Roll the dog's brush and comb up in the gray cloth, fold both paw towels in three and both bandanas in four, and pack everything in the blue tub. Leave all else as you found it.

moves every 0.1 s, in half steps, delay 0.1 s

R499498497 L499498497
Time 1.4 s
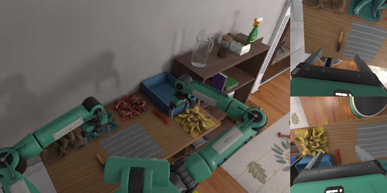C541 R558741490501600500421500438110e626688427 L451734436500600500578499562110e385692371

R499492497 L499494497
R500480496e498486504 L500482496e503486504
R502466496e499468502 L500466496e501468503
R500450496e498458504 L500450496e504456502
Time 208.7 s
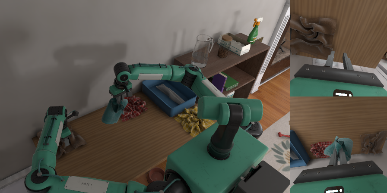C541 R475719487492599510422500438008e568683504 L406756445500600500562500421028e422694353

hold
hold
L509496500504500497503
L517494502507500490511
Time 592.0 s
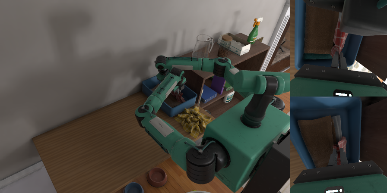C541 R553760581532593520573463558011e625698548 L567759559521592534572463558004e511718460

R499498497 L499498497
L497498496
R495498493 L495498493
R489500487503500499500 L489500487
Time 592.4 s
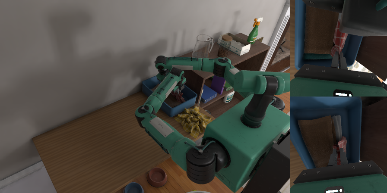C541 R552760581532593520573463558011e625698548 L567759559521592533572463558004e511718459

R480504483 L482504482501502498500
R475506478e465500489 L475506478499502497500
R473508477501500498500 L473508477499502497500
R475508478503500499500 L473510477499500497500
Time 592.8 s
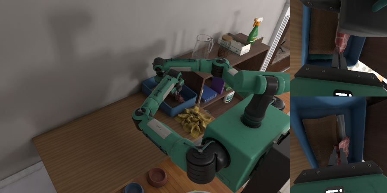C541 R548761578532592521573462557011e621699547 L563760556522592533573462557004e507720457

R477512479503500499500 L477512479500500496500
R477514479 L477514479
R477518479503500499500 L477518479499502497500
R479520480 L478520482499502497500
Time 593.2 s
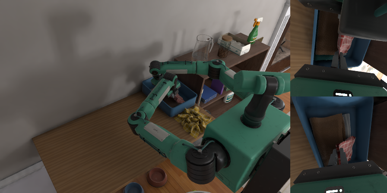C541 R543764574533592522572460557011e616700544 L558764552524591533572460557004e502723452

R482522482503498499500 L481522484499502497500
R485524486 L483524485499502497500
R487524486 L489522487e492510489
R489522490 L489522490e495508493
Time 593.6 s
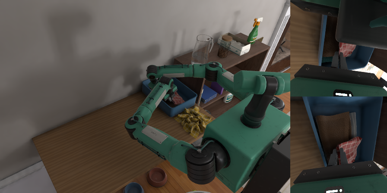C541 R539770570534591524571459557011e612703542 L554769549527591532572459556004e499726448

R493520492 L491522491e496510494
R495520493 L495522493498500499500
R498516495 L498516495
R500510496 L500510496
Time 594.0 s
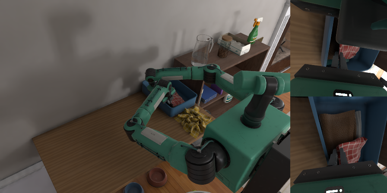C541 R538775569534591524571459557011e609706540 L552774548527591531572460557004e498728446

hold
R501498498
hold
R501498498
hold
R501498498500500500510 L501498498500500500510
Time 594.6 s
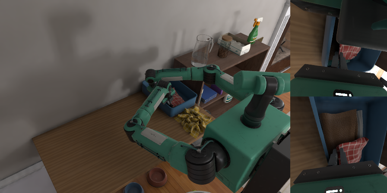C541 R538776569533591524571459557011e609707540 L552775548527591531572460557004e498729446

hold
hold
hold
hold
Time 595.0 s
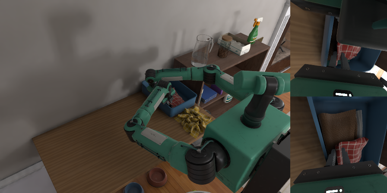C541 R538776569533591523571459557021e609707540 L552775548527591531572460557014e498729446

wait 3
R500494496 L497494496
R497490492 L496488495
R494482490 L493480492503500499500
R490474488 L492476489
R489468487 L489470487
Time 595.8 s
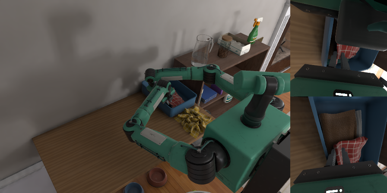C541 R537773568533591524572459557021e609706540 L551772547527591532572459556014e497728445

R489464486499500502500 L489466487499500502500
R488460485498500504500 L485462486498498504500
R487456486495500504500 L486456484497498505500
R490452488495500506500e494476499 L491450486495500509500
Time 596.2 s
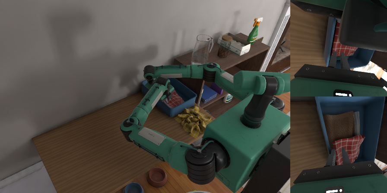C541 R534767566532592523572461557021e608703540 L549766545526591532572460557014e494725444

R495448493491500509500 L498448490494500512507
R500442500488500514500 L506442492493500519500
R504436505486502518505 L511438492492498520505
R506430510485502517500 L516430495489498521500e524432537
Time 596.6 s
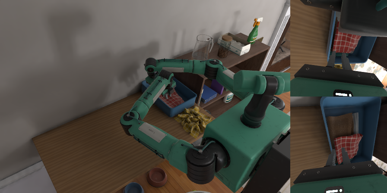C541 R532755565524596516575471560021e610698541 L548754542516595527575471559026e494717447

R508428511486500515500 L518428496490498520500
R508442511489500512500 L517442498493500514500
R508460506494500508500 L512462499495500509500
L505482498497500505500
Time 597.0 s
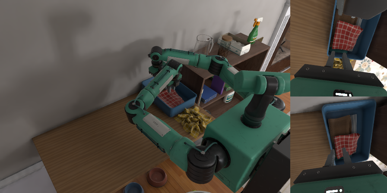C541 R534742568514599506578485561026e616693545 L552741542504598521578484561026e499704453

R501492498
R499498497500500500500
hold
R503498495 L503496495
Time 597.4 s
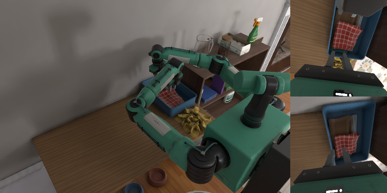C541 R534741568513599506578486562026e617692545 L552740542502598520578486561026e500702455

R510498485e508496502 L508498484
R516498472 L516498472497500501500
R524500454499500502500 L526502453496500500500
R531502440498500504500 L536502438496500500500
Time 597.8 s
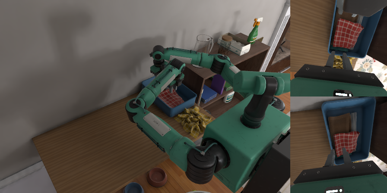C541 R536741565513599506578486561026e620692546 L554740539502598519578487561026e500703454

R537506436498500504500 L540506431494500499500
R536506438498500504500 L539508432494500499500e494506495
R536508440498500504500 L538512434494500499500
R534510439498500504500 L537512436493500501500
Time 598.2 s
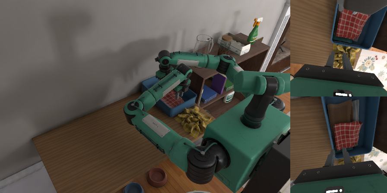C541 R544742552510599505578489562026e629694550 L563742525502599515578489562026e497705452

R533512440498500504500e532512508 L537514436493500501500
R534512443498500504500e530508507 L536514438494502499500
R533514445 L536518440494502499500
R532518447499500502500 L536522440494500499500
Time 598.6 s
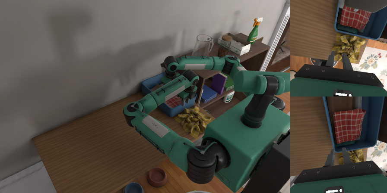C541 R551745540507600504578491562026e637696552 L571745513503599511578491562026e497707452

R531520448 L535526441
R531524448499500502500 L534532443496500498500
R533526449499500502500 L534538443494500499500
R532530451499500502500 L533542445494500499500
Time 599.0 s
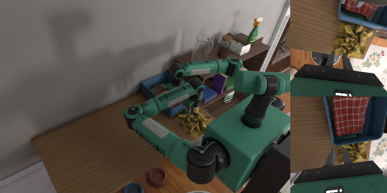C541 R558750530506600504578493562026e643700553 L578751501503600508578493562026e498712451

R531532453499500502500 L535546446494500499500
R527534456499500502500 L533546449
R520526465 L525536461496502498500
R514516478 L514522473
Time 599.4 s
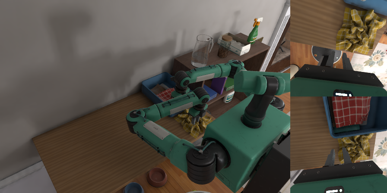C541 R564757521504600504578494562026e647705553 L586761491504600504578495562026e500719451

L505510487
hold
R499498497499500502500
hold
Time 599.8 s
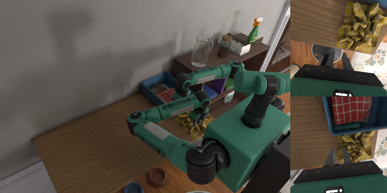C541 R566758519504600504578494562026e648706553 L587763489504600504578495562026e500722451

hold
R499510497e494498499 L500508496
R496526498 L498520495e496508494
R494544499 L496534494e496512491
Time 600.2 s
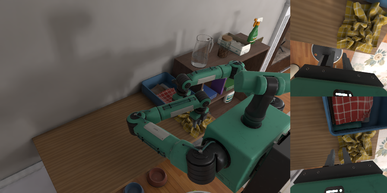C541 R565760519504600503578495562026e648706553 L587765489504600503578495562026e500722451

R492558498 L496542495e495518488
R494560499 L496546494e497524487
R496556500 L498544495500500500500
R496550500500498500500 L500540496
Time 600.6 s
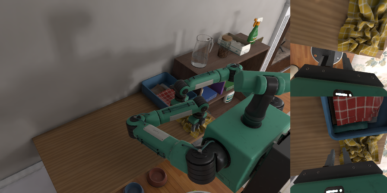C541 R564772520504600503578495562026e647711552 L586774488504600503578495562026e500726449

R497546501 L499536497
R499540502 L501532498
R500536500500500500500 L501530498
R500530500 L503524499
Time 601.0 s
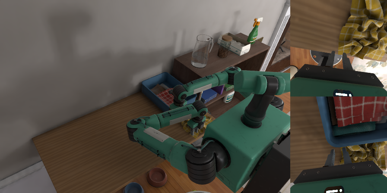C541 R564782520504600503578495562026e647716551 L586782488504600503578495562026e500730447

R502524501 L503522499
R505518503 L503520499
R509516505 L501516498
R507510504 L500510500
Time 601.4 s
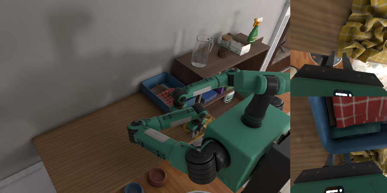C541 R565787521504600503578495562026e648719551 L587787488504600503578495562026e501733446

R504504502 L500504500
hold
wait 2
R501500498 L501500498
R501502498 L501502498
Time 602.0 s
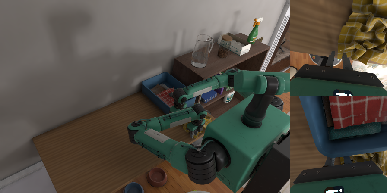C541 R565789522504600503578495562026e649719551 L587788489504600503578495562026e501734446

R501504498 L499504497
R499504497 L499506497
R499506497 L499506497
R499506497 L502506496
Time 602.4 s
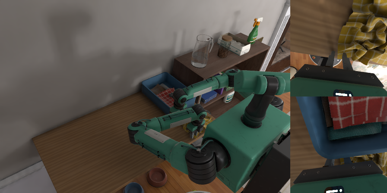C541 R565790522504600503578495562026e649720550 L587789489504600503578495562026e501734446

R501504498 L502506496
R501504498 L502506496
R501506498500500500496 L501506498500500500496
R502506501 L503506499
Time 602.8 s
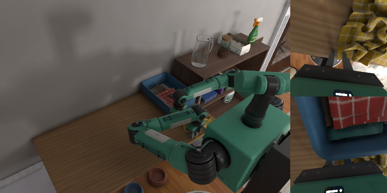C541 R565790522504600503578495562026e649720550 L587790489504600503578495562026e502734446

R504504502501500498494 L506506501499500497495
R505504503 L508504502
R507504504501502498495 L509504505501500498496
R509506505
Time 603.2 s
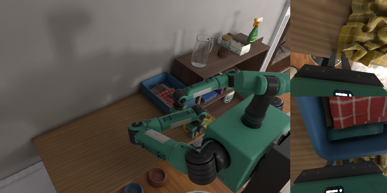C541 R565790522504600503578495563019e649720550 L587790488503600502578496562018e502734446

R509504505500500500496 L508504502501500498495
R509504505 L508504502
R507504504500500500496 L507504504501500498496
R507504504 L507504504
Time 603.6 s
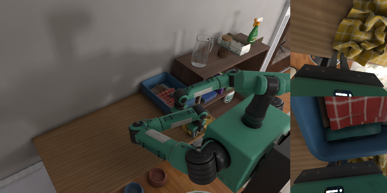C541 R567790523504600503578495562011e650720550 L588790489504600503578495562010e503735447

R507504504501500498497 L506504501500500500497
hold
R503506499
hold
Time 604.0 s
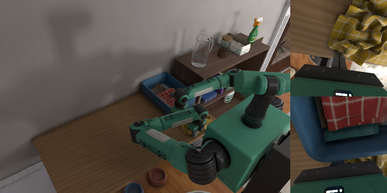C541 R567790524505600503578495562000e651720551 L589790490504600503578495562001e504735448

R503504499 L501506498
L499506497500500500504
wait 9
R501498498
R501496498
R499486497502502501500
R498476495501502503513
R499466488
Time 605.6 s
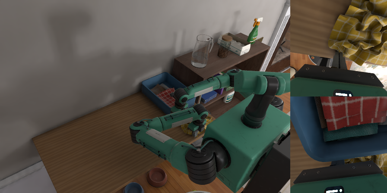C541 R568789524505600503578494562000e651719551 L589790490504600504578495562002e504735448

R502460483500500500521
R505460478500500500500
R507466474
R514472469499500502500
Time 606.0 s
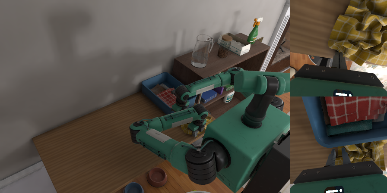C541 R568782521503600503579495562021e652717551 L589790490504600504578495562002e504735448

R517476464499500502505
R516484468
R512492477
R506496488
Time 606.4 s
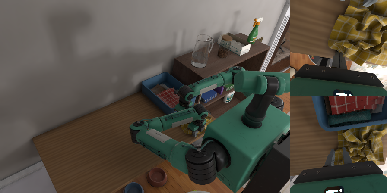C541 R571777514502600503579497562026e653715552 L589790490504600504578495562002e504735447

R501498494
hold
hold
hold
hold
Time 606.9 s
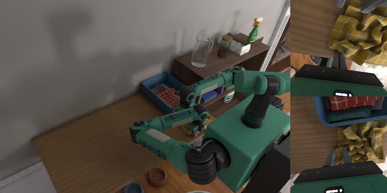C541 R572777513502600503579496562026e653715552 L589790490504600504578495562002e504735448

R499500497
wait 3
R491504509
R481508519498498499506
R473516527
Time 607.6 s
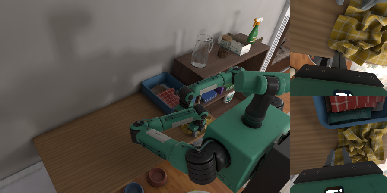C541 R570778514503600503579496562026e653716552 L589790490504600504578495562002e504735448

R469522529
R476530524
R486532515
R494534508
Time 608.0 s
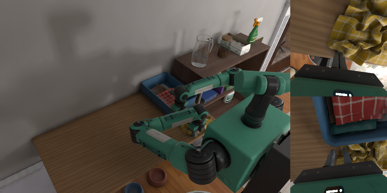C541 R565783520503600502578496562031e649718551 L589790490504600504578495562002e504735448

R498530504
R504522505
R508510506
R510504507
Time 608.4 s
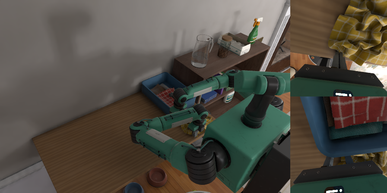C541 R565789522503600502578496562032e650721550 L589790490504600504578495562002e504735448

R512502508
R509500505
R505498503
hold
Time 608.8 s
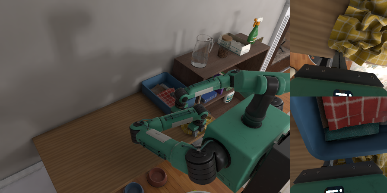C541 R567790523503600502578497562032e652721550 L589790490504600504578495562002e504735447

R501498498
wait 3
R501502498
R501506498
R501506498
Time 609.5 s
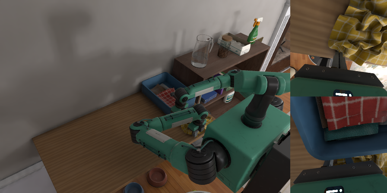C541 R567790524503600502578497562032e653721550 L589790490504600504578495562002e504735448

R498506499
R498506499
R500508500500500500497
R500506500
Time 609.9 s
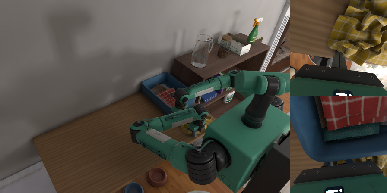C541 R568790524503600502578497562032e653721550 L589790490504600504578495562002e504735448

R502506501500500500496
R504506502
R505506503500500500496
R505506503
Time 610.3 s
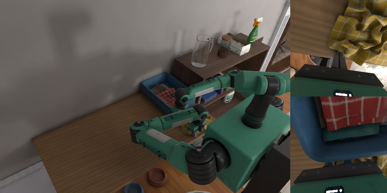C541 R568790524503600502578497562025e653721550 L589790490504600504578495562002e504735447

R505506503500500500496
hold
R506506501500500500496
R506506501
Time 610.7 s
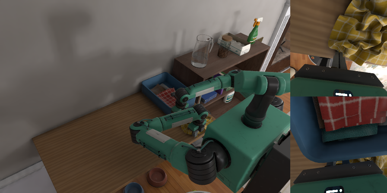C541 R568790524502600502578497562018e654721550 L589790490504600504578494562002e504735447

R506506501500500500496
R505506503
R504506502498500499497
R507506504
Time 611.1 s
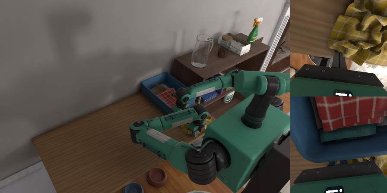C541 R569790525502600502578497562009e655721551 L589790490504600504578495562002e504735447

R509506505501500498497
hold
R504504500
hold
